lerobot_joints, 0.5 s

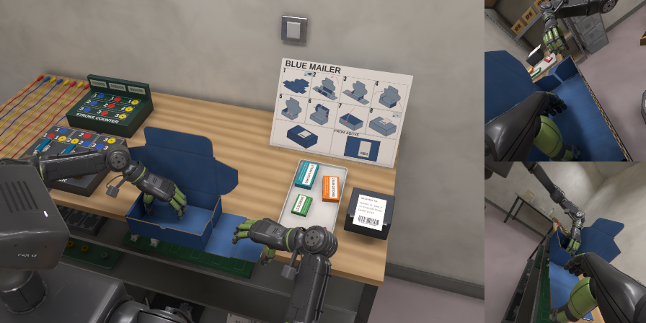R joints 21 38 6 96 98 -94 -59, 438 -258 902, 9 42 -90, 21 88 43, 79, tips 15 0 124, 21 94 125, 4 94 125, -12 94 121, -28 96 107. L joints 83 31 -91 84 106 -52 -37, 511 28 876, 1 -3 -100, -13 99 -3, 73, tips 15 -3 124, 21 -91 125, 4 -91 125, -12 -91 121, -28 -93 108. Torso joints 376. Base. Camera -247 -487 1868, 70 25 -67, 31 -95 -3
{"right_j1.pos": 20.6, "right_j2.pos": 37.9, "right_j3.pos": 6.0, "right_j4.pos": 95.6, "right_j5.pos": 98.1, "right_j6.pos": -93.7, "right_j7.pos": -58.8, "right_grip.pos": 82, "right_thumb_x.pos": 15.0, "right_thumb_y.pos": -0.4, "right_thumb_z.pos": 124.4, "right_index_x.pos": 21.2, "right_index_y.pos": 93.7, "right_index_z.pos": 125.1, "right_middle_x.pos": 3.6, "right_middle_y.pos": 93.6, "right_middle_z.pos": 125.4, "right_ring_x.pos": -12.3, "right_ring_y.pos": 94.1, "right_ring_z.pos": 121.4, "right_little_x.pos": -27.5, "right_little_y.pos": 95.5, "right_little_z.pos": 106.8, "left_j1.pos": 82.7, "left_j2.pos": 30.7, "left_j3.pos": -90.9, "left_j4.pos": 84.4, "left_j5.pos": 106.1, "left_j6.pos": -51.6, "left_j7.pos": -37.0, "left_grip.pos": 76, "left_thumb_x.pos": 14.8, "left_thumb_y.pos": -3.2, "left_thumb_z.pos": 124.1, "left_index_x.pos": 20.9, "left_index_y.pos": -90.7, "left_index_z.pos": 125.2, "left_middle_x.pos": 4.2, "left_middle_y.pos": -90.7, "left_middle_z.pos": 125.3, "left_ring_x.pos": -12.4, "left_ring_y.pos": -91.2, "left_ring_z.pos": 121.3, "left_little_x.pos": -27.8, "left_little_y.pos": -92.5, "left_little_z.pos": 108.1, "t1.pos": 375.8, "forward.pos": 0.0, "left.pos": 0.0, "turn_left.pos": 0.0}

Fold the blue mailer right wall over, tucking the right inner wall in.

{"right_j1.pos": 14.2, "right_j2.pos": 34.8, "right_j3.pos": 16.0, "right_j4.pos": 76.1, "right_j5.pos": 109.7, "right_j6.pos": -99.4, "right_j7.pos": -81.0, "right_grip.pos": 83, "right_thumb_x.pos": 15.1, "right_thumb_y.pos": -0.7, "right_thumb_z.pos": 124.7, "right_index_x.pos": 21.3, "right_index_y.pos": 94.4, "right_index_z.pos": 125.2, "right_middle_x.pos": 3.6, "right_middle_y.pos": 93.8, "right_middle_z.pos": 125.4, "right_ring_x.pos": -12.3, "right_ring_y.pos": 94.5, "right_ring_z.pos": 121.6, "right_little_x.pos": -27.4, "right_little_y.pos": 95.8, "right_little_z.pos": 106.7, "left_j1.pos": 80.0, "left_j2.pos": 30.3, "left_j3.pos": -91.0, "left_j4.pos": 83.0, "left_j5.pos": 105.2, "left_j6.pos": -50.3, "left_j7.pos": -38.8, "left_grip.pos": 75, "left_thumb_x.pos": 14.8, "left_thumb_y.pos": -3.7, "left_thumb_z.pos": 124.0, "left_index_x.pos": 20.9, "left_index_y.pos": -90.9, "left_index_z.pos": 125.1, "left_middle_x.pos": 4.4, "left_middle_y.pos": -90.3, "left_middle_z.pos": 125.4, "left_ring_x.pos": -12.3, "left_ring_y.pos": -91.2, "left_ring_z.pos": 121.3, "left_little_x.pos": -27.9, "left_little_y.pos": -92.5, "left_little_z.pos": 108.1, "t1.pos": 375.6, "forward.pos": 0.0, "left.pos": 0.0, "turn_left.pos": 0.0}
